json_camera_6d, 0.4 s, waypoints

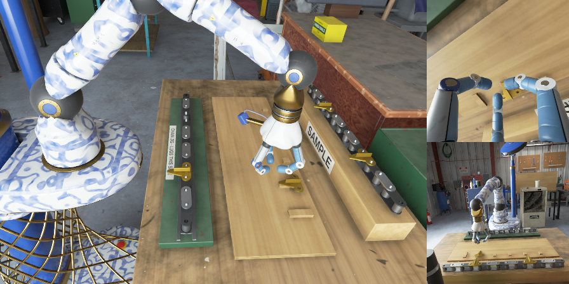R 142 64 698, -6 80 60, 82 -30 49, 23, tips 0 -20 133, 17 10 133, -17 9 132. Base. Camera 533, 5 -80 -60
{"arm": {"position": [0.142, 0.064, 0.698], "rotation": [-0.568, -0.524, 0.635, 0.820, -0.300, 0.487], "gripper": 0.023, "thumb": [0.000, -0.020, 0.133], "index": [0.017, 0.010, 0.133], "middle": [-0.017, 0.009, 0.132]}, "base": [0.000, 0.000, 0.000]}

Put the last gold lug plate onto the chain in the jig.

{"arm": {"position": [0.205, 0.076, 0.707], "rotation": [-0.562, -0.523, 0.641, 0.826, -0.306, 0.474], "gripper": 0.024, "thumb": [0.000, -0.019, 0.133], "index": [0.017, 0.010, 0.133], "middle": [-0.016, 0.009, 0.132]}, "base": [0.000, 0.000, 0.000]}
